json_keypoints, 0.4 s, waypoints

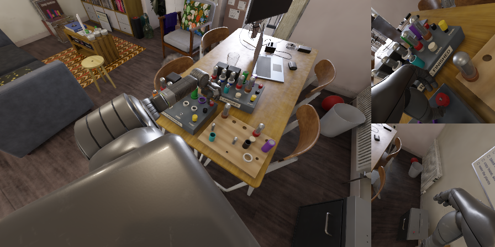R 553 -229 1336, 0 0 -100, 100 0 0, 96, tips 15 -12 123, 21 106 124, 4 106 125, -13 107 122, -28 104 102. L 486 494 830, 0 0 -100, -100 -5 0, 39, tips 17 -16 125, 23 -71 125, 6 -71 125, -10 -40 66, -21 -40 59. Base. Head 58 54. Camera 31 62 1452, 31 49 -81, 85 -53 0
{"right": {"points": [553.0, -228.5, 1455.7, 495.1, -228.7, 1335.6, 611.1, -228.8, 1335.7], "thumb": [14.9, -12.0, 123.1], "index": [21.1, 105.6, 124.2], "middle": [3.9, 106.3, 125.3], "ring": [-12.5, 106.7, 121.6], "little": [-28.1, 104.4, 102.2]}, "left": {"points": [486.3, 494.3, 949.6, 456.6, 492.6, 829.6, 515.7, 495.6, 829.6], "thumb": [17.4, -16.5, 125.0], "index": [23.3, -70.7, 125.2], "middle": [5.9, -70.6, 125.1], "ring": [-9.8, -40.3, 66.1], "little": [-21.1, -39.7, 59.2]}, "base": [0.0, 0.0, 0.000], "head": [1.008, 0.950]}

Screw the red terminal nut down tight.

{"right": {"points": [554.1, -227.2, 1455.3, 496.2, -227.5, 1335.3, 612.2, -227.6, 1335.4]}, "left": {"points": [474.0, 484.7, 948.2, 447.4, 480.9, 828.2, 500.3, 487.9, 828.1], "thumb": [14.2, -22.4, 124.3], "index": [23.3, -70.7, 125.1], "middle": [5.9, -70.7, 125.1], "ring": [-9.8, -40.5, 66.1], "little": [-20.8, -39.6, 59.1]}}
